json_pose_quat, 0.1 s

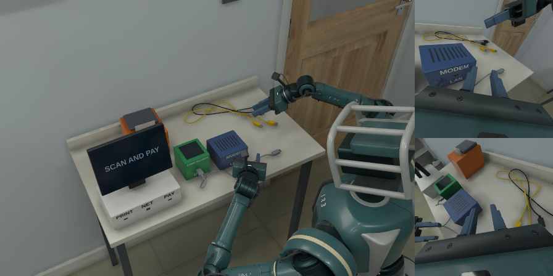R 553 -261 150, 67 48 -57, 54 -84 -7, 30. L 457 -104 88, 45 -85 -27, -88 -47 0, 30. Base. Camera -106 821 1182, 47 -56 -68, -78 -63 -2
{"right": {"position": [0.553, -0.261, 0.150], "rotation": [0.160, -0.855, -0.232, -0.436], "gripper": 0.030}, "left": {"position": [0.457, -0.104, 0.088], "rotation": [0.311, 0.685, -0.410, 0.516], "gripper": 0.030}, "base": [0.000, 0.000, 0.000]}

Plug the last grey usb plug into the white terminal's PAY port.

{"right": {"position": [0.540, -0.303, 0.139], "rotation": [0.121, -0.874, -0.188, -0.432]}, "left": {"position": [0.450, -0.133, 0.090], "rotation": [0.320, 0.677, -0.471, 0.466]}}
